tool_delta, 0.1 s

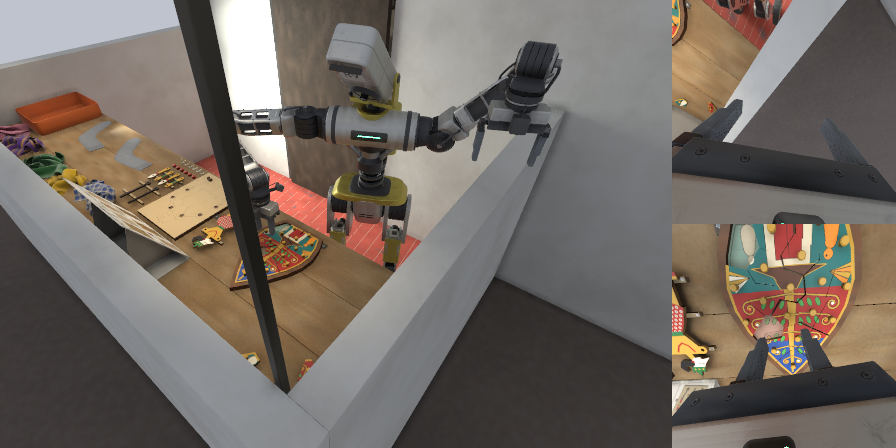R -252 827 922, 0 100 0, 87 0 -48, 46. L 376 421 708, 0 100 0, 98 0 -21, 110. Base. Camera 960, -1 66 75, 100 1 0

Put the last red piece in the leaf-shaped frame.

R500500500 B500500504
